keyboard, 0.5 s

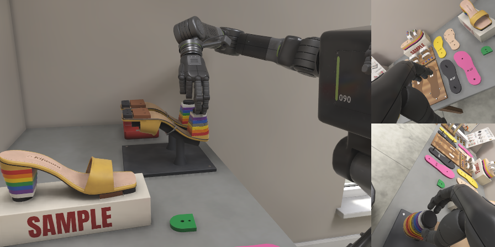R 38 179 811, 0 100 -2, 11 -2 -99, 37, tips 15 21 124, 24 73 126, 7 73 126, -10 41 58, -22 40 52. L 272 27 382, 0 100 0, 94 0 33, 96, tips 15 12 123, 21 -106 124, 4 -106 125, -13 -107 122, -28 -104 102. Base. Camera 343, 0 27 96, 100 -1 0

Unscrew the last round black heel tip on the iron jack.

R> e47 z7 index 0 1 0 middle 0 1 0 ring 0 -1 5 little 0 0 3
